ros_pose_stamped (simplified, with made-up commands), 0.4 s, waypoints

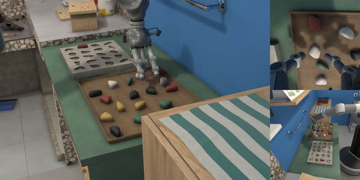R 569 -370 54, 0 -1 -100, -70 -72 1, 53, tips 0 -40 176, 30 124 157, 0 37 178, -30 123 159. Base. Camera -622 -1006 628, 78 44 -45, 46 -88 -5
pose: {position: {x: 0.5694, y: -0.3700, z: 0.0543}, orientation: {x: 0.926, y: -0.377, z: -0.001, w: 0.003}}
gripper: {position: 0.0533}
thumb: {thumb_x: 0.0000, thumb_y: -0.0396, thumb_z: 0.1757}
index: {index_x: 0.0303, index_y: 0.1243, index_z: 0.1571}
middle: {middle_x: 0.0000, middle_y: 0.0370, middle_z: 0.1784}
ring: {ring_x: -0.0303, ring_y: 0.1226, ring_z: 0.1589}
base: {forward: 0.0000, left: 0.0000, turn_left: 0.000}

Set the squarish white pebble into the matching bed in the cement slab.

pose: {position: {x: 0.5685, y: -0.3696, z: 0.0311}, orientation: {x: 0.929, y: -0.370, z: 0.003, w: 0.000}}
gripper: {position: 0.0361}
thumb: {thumb_x: 0.0000, thumb_y: -0.0316, thumb_z: 0.1758}
index: {index_x: 0.0303, index_y: 0.1235, index_z: 0.1579}
middle: {middle_x: 0.0000, middle_y: 0.0267, middle_z: 0.1784}
ring: {ring_x: -0.0303, ring_y: 0.1252, ring_z: 0.1564}
